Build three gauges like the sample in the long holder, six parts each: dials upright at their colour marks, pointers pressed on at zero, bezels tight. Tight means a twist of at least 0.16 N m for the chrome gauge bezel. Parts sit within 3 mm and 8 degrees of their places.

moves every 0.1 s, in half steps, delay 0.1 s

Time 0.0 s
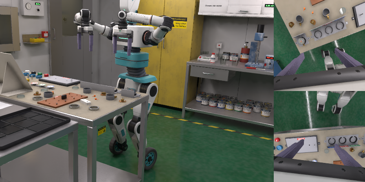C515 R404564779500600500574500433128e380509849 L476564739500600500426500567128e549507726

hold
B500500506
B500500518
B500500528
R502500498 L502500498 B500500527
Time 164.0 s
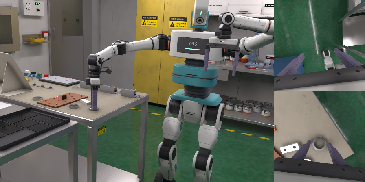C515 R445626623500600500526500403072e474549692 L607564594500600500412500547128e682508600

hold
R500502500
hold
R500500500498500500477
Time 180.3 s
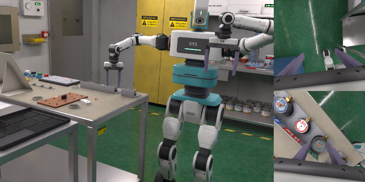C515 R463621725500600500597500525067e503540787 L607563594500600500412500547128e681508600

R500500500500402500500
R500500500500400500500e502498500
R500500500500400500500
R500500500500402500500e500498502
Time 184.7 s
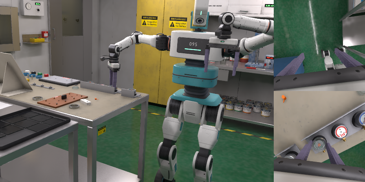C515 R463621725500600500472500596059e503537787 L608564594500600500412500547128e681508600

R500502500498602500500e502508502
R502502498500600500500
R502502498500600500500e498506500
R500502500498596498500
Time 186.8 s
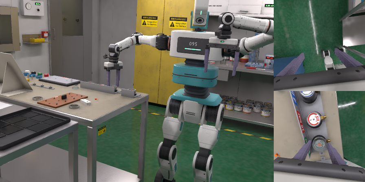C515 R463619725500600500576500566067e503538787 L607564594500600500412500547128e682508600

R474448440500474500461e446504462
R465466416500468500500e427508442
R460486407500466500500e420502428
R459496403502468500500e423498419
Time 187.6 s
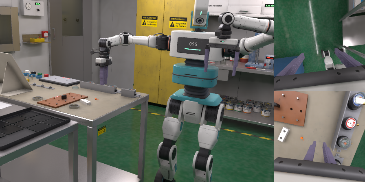C515 R449609692500600500541500591028e478538761 L607564594500600500412500547128e681508600

R462522410498468502500
R471540436498472502500
R482556464500480502500
R490554486500490502500
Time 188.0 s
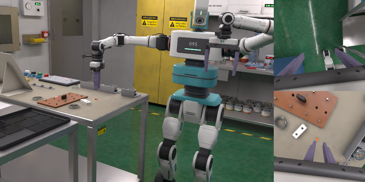C515 R442613673501600500519500598028e470539742 L607564594500600500412500547128e681508600

R496544497
R500524500
R500510500
hold
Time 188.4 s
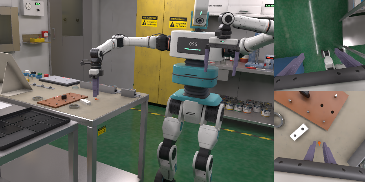C515 R441623671500600501514499599028e469541739 L607564594500600500412500547128e681508600

hold
hold
R500508502
R500516502e498496498
R500520502
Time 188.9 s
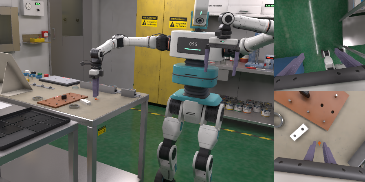C515 R441623671500600500515500599028e470541739 L607564594500600500412500547128e681508600

R500516500
R502512500
R500508500
hold
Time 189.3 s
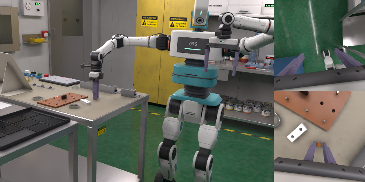C515 R441627672500600500515500599028e469541739 L607564594500600500412500547128e682508600

hold
R500500500500498500472
hold
hold
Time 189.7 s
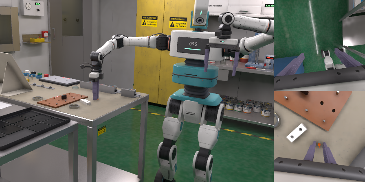C515 R441628672500600500514500599028e469541739 L607564594500600500412500547128e682508600

hold
hold
hold
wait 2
R500480500
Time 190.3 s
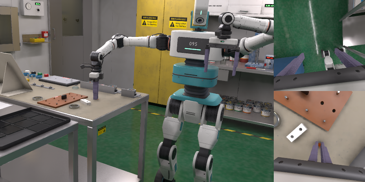C515 R441628672500600500514500599011e469541739 L607564594500600500412500547128e682508600

R500458500
R501432504
R500418512
R500430543500496500500
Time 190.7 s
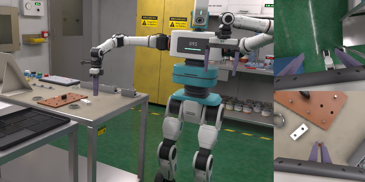C515 R441619672499600500514500599011e470540741 L607564594500600500412500547128e682508600

R500454575500494498500
R501478592500494498500
R500492598500494498500
R500498600502494500500
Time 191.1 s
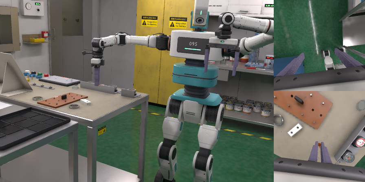C515 R441608686500600499510501599011e474538754 L607564594500600500412500547128e682508600

R502500600502494500500e544506571
R500500598500494498500e547510566 Le500506500
R500500598500494498500e550506558
R500502598502494500500e551500556
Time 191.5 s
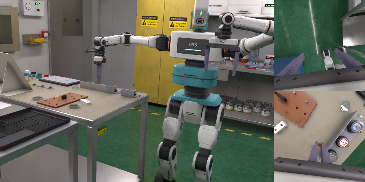C515 R441608708500600499506501600011e484539770 L608564594500600500412500547128e681509600

R500506600502494500500e553504553
R501514596500494500500
R500526586500494500500
R500534557
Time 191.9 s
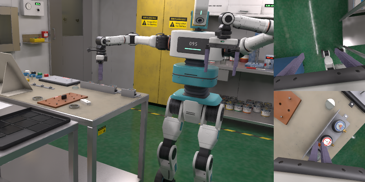C515 R441609727500600500501500600011e496539782 L608564594500600500412500547128e681508600

R500536524502498500500
R499526506
R500510500
hold
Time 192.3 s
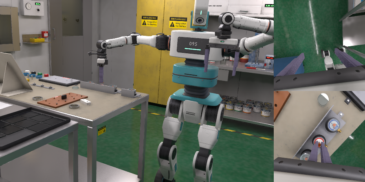C515 R441616737500600500499500600011e499539784 L607564594500600500412500547128e682508600

R500500500
hold
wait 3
R500506498
R498512498
